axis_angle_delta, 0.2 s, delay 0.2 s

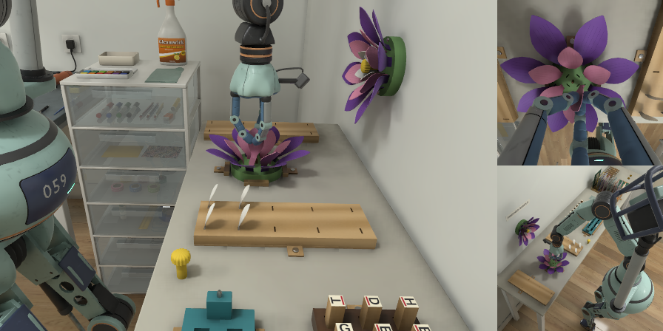R 408 161 87, 1 0 -100, -36 -93 0, 1, tips 0 -10 146, 7 4 147, -6 4 146. Base. Camera 481 -534 365, -10 89 -44, 99 13 3

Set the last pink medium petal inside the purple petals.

position: -0.1 -0.3 -0.7; gripper: 0.0; thumb: 0.0 0.2 -0.1; index: -0.4 -0.2 -0.2; middle: 0.2 -0.1 -0.1
base: 0.0 0.0 0.0
